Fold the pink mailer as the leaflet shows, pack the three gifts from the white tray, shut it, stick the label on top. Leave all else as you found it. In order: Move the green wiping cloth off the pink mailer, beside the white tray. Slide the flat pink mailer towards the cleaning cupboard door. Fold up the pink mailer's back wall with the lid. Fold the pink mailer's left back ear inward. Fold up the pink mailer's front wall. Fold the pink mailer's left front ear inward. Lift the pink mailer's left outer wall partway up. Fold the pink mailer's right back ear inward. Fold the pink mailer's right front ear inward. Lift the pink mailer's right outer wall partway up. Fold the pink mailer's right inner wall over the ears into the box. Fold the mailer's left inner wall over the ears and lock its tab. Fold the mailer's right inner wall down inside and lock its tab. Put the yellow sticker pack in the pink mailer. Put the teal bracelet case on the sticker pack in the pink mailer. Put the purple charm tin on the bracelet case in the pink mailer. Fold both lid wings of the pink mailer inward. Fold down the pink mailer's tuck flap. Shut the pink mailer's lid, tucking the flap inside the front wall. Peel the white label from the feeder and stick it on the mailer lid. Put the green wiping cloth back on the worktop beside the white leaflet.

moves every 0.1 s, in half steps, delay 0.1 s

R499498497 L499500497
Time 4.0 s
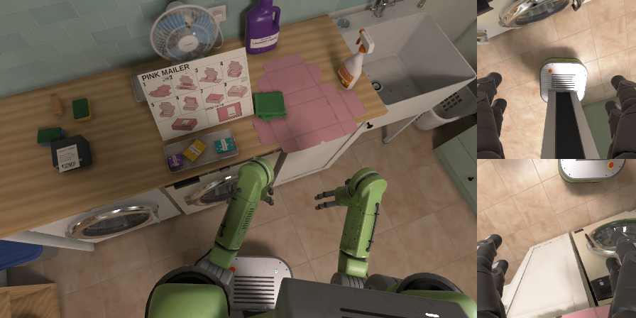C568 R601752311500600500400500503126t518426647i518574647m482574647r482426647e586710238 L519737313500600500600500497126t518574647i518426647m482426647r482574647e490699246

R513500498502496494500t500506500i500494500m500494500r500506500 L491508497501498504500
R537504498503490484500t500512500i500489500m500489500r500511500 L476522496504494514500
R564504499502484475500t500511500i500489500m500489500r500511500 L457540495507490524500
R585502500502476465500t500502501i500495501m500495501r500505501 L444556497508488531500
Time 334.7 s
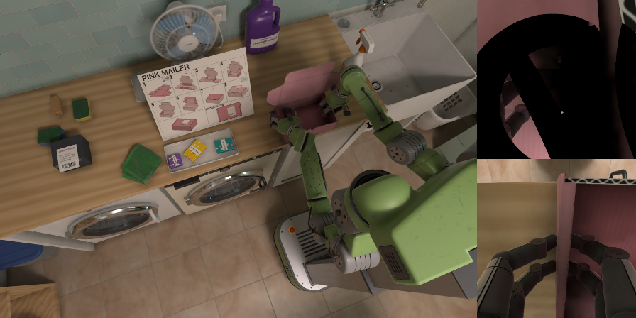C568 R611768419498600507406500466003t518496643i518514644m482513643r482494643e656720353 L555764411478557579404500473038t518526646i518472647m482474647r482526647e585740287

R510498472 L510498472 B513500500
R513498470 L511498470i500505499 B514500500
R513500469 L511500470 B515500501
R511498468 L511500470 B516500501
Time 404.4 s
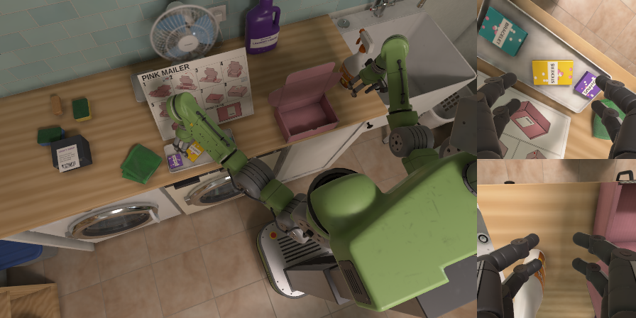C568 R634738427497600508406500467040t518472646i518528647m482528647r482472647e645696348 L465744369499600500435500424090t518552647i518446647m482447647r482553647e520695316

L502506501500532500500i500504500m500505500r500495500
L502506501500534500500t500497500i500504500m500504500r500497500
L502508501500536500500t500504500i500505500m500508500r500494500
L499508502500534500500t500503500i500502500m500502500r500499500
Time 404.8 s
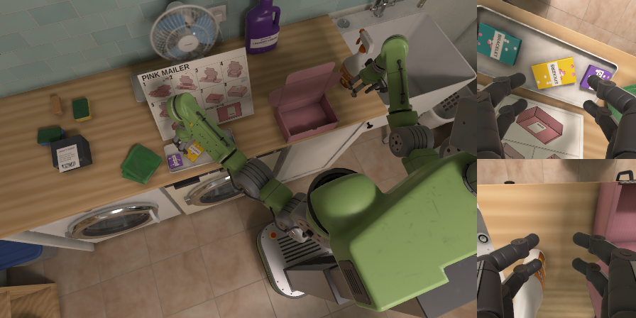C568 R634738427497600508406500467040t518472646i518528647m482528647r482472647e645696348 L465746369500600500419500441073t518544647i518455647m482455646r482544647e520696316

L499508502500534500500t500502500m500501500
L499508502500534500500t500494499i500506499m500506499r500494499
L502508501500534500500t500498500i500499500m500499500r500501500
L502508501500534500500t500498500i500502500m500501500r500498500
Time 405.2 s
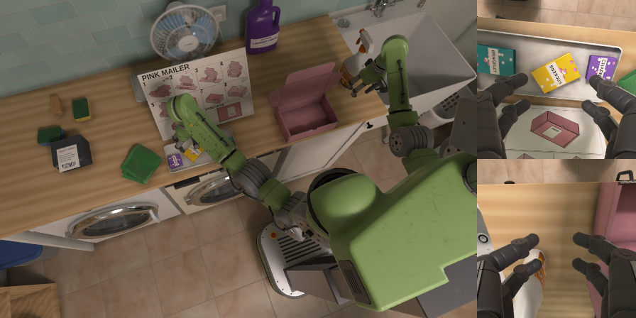C568 R634738427497600508406500467040t518472646i518528647m482528647r482472647e645696348 L465748370500600500407500464071t518546647i518459647m482459646r482541647e519698317

L500506500502534501500t500499500i500497500m500496500r500504500
L500506500502536501500
L502508501500536500500m500498500
L501508503500534500500
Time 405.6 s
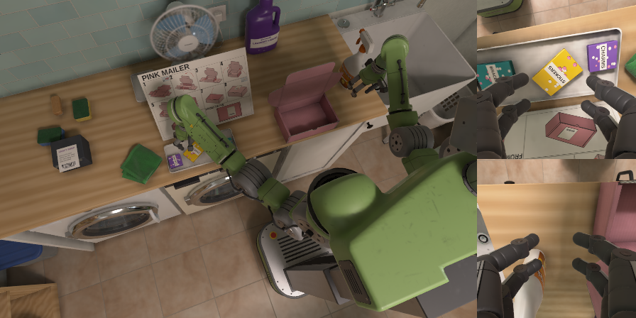C568 R634738427497600508406500467040t518472646i518528647m482528647r482472647e645696348 L464750371500600500400500490069t518543647i518458647m482458646r482542646e519700317

L499508502500534500500
L500508500500534500500
L502506501499534502500
L502506501499534502500
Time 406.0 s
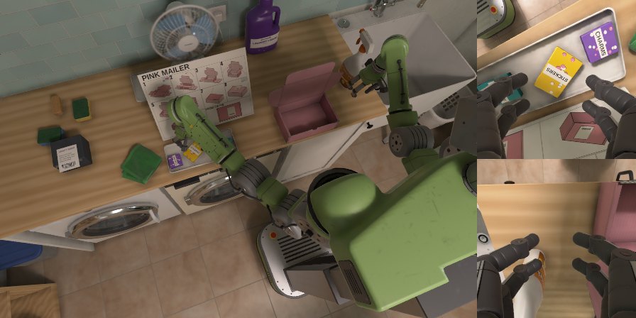C568 R634738427497600508406500467040t518472646i518528647m482528647r482472647e645696348 L464752372500600500401500517069t518543647i518457647m482457646r482543646e519701318

L501508503500536500500
L501508503500534500500
L499508502502534501500
L500506500502532501500
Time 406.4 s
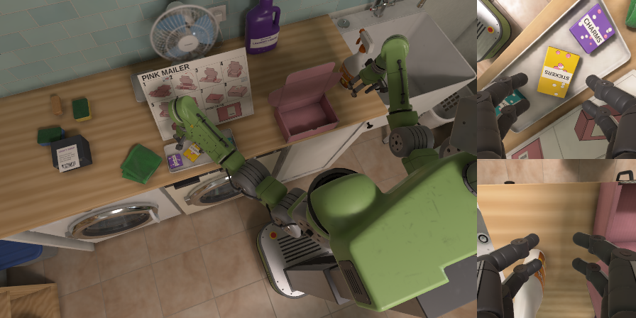C568 R634738427497600508406500467040t518472646i518528647m482528647r482472647e645696348 L464754372500600499409500542069t518543647i518457647m482457646r482543646e519702318

L501506498500528500500
L502504501500520500500
L502502501500512500500
hold
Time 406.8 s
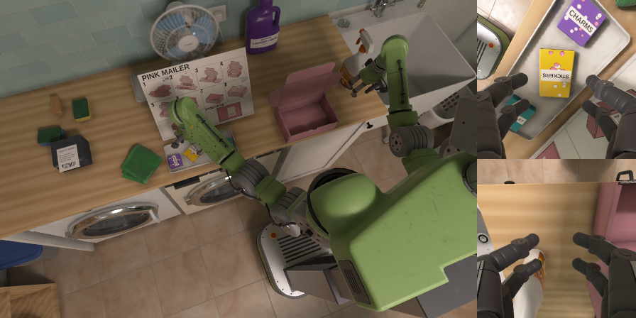C568 R634738427497600508406500467040t518472646i518528647m482528647r482472647e645696348 L464756373500600500420500560069t518543647i518457647m482457646r482543646e518703318

hold
L501520496
L501544496
L503550499500502500500
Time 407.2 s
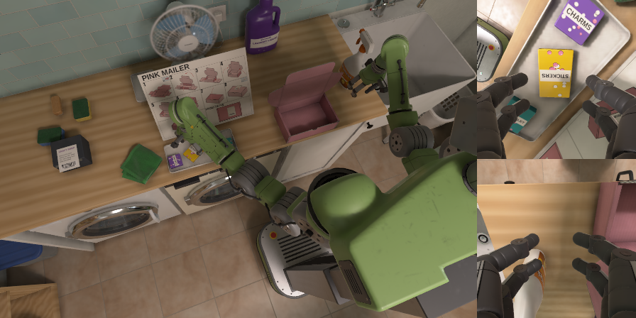C568 R634738427497600508406500467040t518472646i518528647m482528647r482472647e645696348 L464758373500600500421500562069t518543647i518457647m482457646r482543646e518704318

L502546501
L501540498
L501532496
L503516499
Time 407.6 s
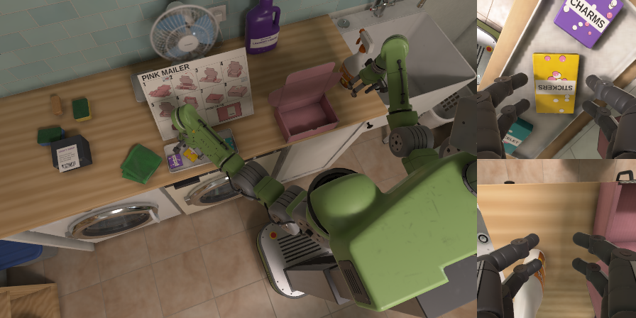C568 R634738427497600508406500467040t518472646i518528647m482528647r482472647e645696348 L464769373500600500422500562069t518543647i518457647m482457646r482543646e519707318

L503504497
hold
L501498498t500497500i500503500m500503500r500497500
Lt500495500i500505500m500505500r500495500
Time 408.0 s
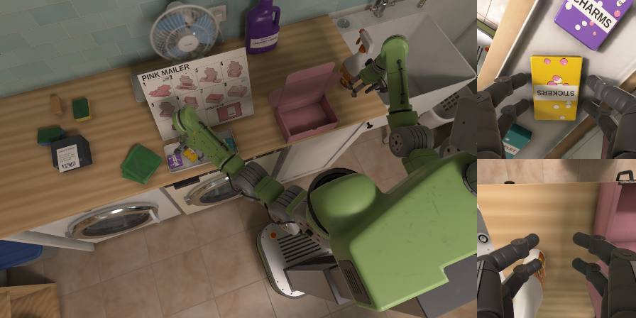C568 R634738427497600508406500467040t518472646i518528647m482528647r482472647e645696348 L464771373500600500422500562069t518543647i518457647m482457646r482543646e519708318

Lt500495500i500505500m500505500r500495500
Lt500495500i500505500m500505500r500495500
Lt500495500i500505500m500505500r500495500
Lt500495500i500505500m500505500r500495500
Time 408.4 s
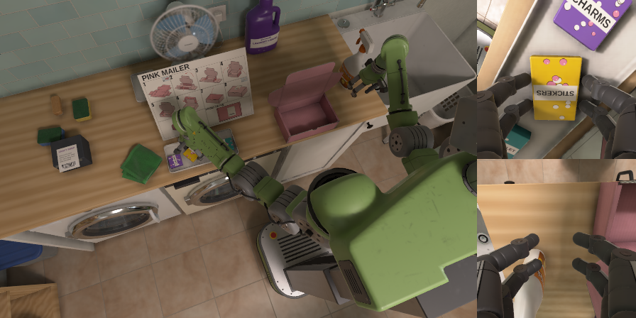C568 R634738427497600508406500467040t518472646i518528647m482528647r482472647e645696348 L464771373500600500422500562059t518537647i518462647m482462646r482538646e519708318

Lt501500500i500501500m500505500r500495500
Lt500497500i500504500
Lt500492498i500511498m500511498r500490498
Lt500487497i500518496m500517496r500483496
Li500518496m500518496r500483496
hold
L503494499m500517497
L503474499
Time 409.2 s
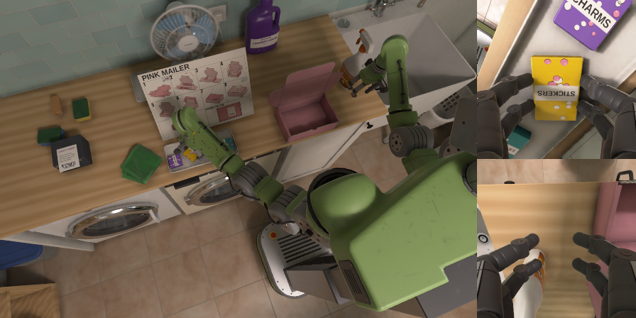C568 R634738427497600508406500467040t518472646i518528647m482528647r482472647e645696348 L464771373500600500422500562053t518534646i518465646m482465646r482534646e519708318

L504452499
L513436500500496500500
L525430502500492500500
L545426510500488500500
